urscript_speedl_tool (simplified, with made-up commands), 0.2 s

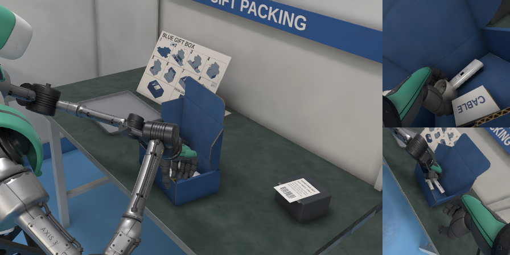R -10 648 865, 0 100 0, 40 0 92, 33, tips 15 23 124, 21 70 125, 4 71 125, -12 72 122, -27 75 109. L -7 789 1148, 19 97 12, -83 23 -52, 66, tips 15 -7 124, 21 -86 126, 4 -90 125, -13 -87 122, -28 -89 109. Base. Camera 817, 3 49 87, 100 -6 0

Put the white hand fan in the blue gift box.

right: speedl(in_tool([0.000, 0.000, 0.000, 0.00, 0.00, 0.00]), a=5)
right: rq_move(167)
right: set_thumb([0.000, 0.000, 0.000])
right: set_index([-0.001, 0.005, 0.000])
right: set_middle([0.000, 0.000, 0.000])
right: set_ring([0.000, 0.000, 0.000])
right: set_little([0.000, 0.000, 0.000])
left: speedl(in_tool([-0.002, -0.016, -0.136, 0.00, 0.00, 0.00]), a=5)
left: rq_move(79)
left: set_thumb([0.000, -0.006, 0.000])
left: set_index([0.000, 0.000, 0.000])
left: set_middle([0.000, 0.000, 0.000])
left: set_ring([0.000, 0.000, 0.000])
left: set_little([0.000, 0.000, 0.000])
set_base([0.000, 0.000, 0.00])
